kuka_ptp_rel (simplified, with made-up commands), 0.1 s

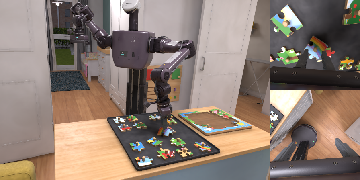R joints -9 136 36 125 -75 48 150, 366 -248 385, 0 0 -100, 0 -100 0, 110. L joints 93 46 -119 72 -75 10 55, 501 379 69, -16 8 -98, -87 -48 10, 36. Torso joints 761. Base. Camera 1488 563 547, -90 -33 -28, -36 93 5

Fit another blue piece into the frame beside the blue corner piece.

R: PTP_REL {A1 -0.58, A2 -0.85, A3 -0.19, A4 1.25, A5 0.79, A6 -1.42, A7 1.13}
L: PTP_REL {A1 -1.17, A2 -1.67, A3 -2.12, A4 -2.07, A5 1.68, A6 2.00, A7 -0.25}
SET_torso({t1 9.5})
